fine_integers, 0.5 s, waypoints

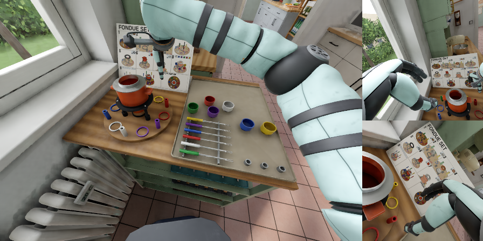R 622 12 208, 1 -1 -100, 100 6 1, 63, tips 13 3 104, 18 78 105, 3 78 105. L 397 225 486, 36 -42 -83, -92 -33 -23, 45, tips 12 -10 104, 20 -67 105, 6 -68 105. Base. Head -6 36. Camera 199 -9 424, 64 -9 -76, -11 -99 3
62241,1238,20787,21446,22762,92,6257,1296,269,10434,1770,7775,10533,305,7797,10520,39667,22517,48572,23116,-17445,8484,4459,1212,-1042,10445,1991,-6750,10543,563,-6772,10523,0,0,0,-1110,6338

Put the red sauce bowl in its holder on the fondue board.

64488,-16388,11553,25682,18042,-77,6318,1296,134,10432,1774,7748,10536,302,7767,10520,39612,22580,48581,23129,-17449,8481,4490,1216,-1049,10446,1956,-6745,10542,561,-6776,10519,-3,3,-3,-1107,6344
